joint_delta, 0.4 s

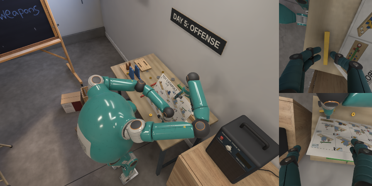R joints 107 74 -68 102 109 -100 -36, 453 -239 299, 0 0 -100, 0 100 0, 126, tips 0 -75 146, 12 74 147, -12 74 147. L joints 96 -6 -74 71 -102 88 97, 313 -219 48, -4 -1 -100, 100 3 -4, 23, tips 0 20 145, 12 -19 147, -12 -19 147. Torso joints 462. Base. Camera -229 -595 1204, 41 52 -75, 78 -63 -1

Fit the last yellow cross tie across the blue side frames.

Rm500500500 L479491478479486477487503t500502501i500499500m500499500 B500500500
